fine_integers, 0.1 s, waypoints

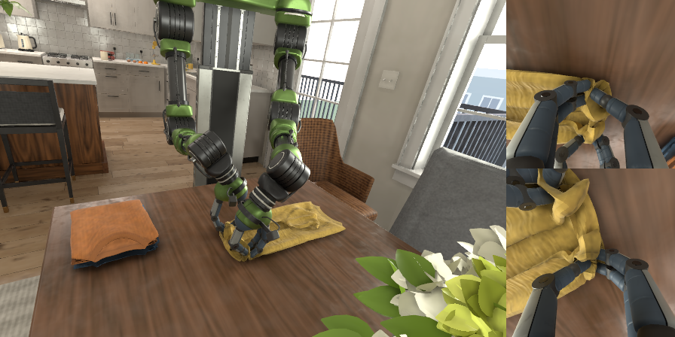R 571 -73 18, 12 -2 -99, -5 -100 2, 0, tips 0 -7 141, 12 10 145, -12 10 144. L 672 -39 19, -9 0 -100, 25 -97 -2, 0, tips 0 7 141, 12 -8 144, -12 -8 144. Base. Camera 1158 -210 465, -87 28 -39, 26 96 12
57112,-7259,1789,31157,-695,1921,48,0,-747,14138,1152,980,14467,-1151,1042,14444,67183,-3936,1881,-30995,-3999,1451,0,0,707,14134,1151,-767,14394,-1151,-781,14361,0,0,0

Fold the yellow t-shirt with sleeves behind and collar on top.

57094,-7210,1609,31295,-703,1832,0,0,1457,12836,1152,-927,13518,-1151,-981,13489,67225,-3908,1769,-31086,-4005,1399,0,0,-1486,12738,1152,1150,13413,-1151,1026,13465,1,2,0
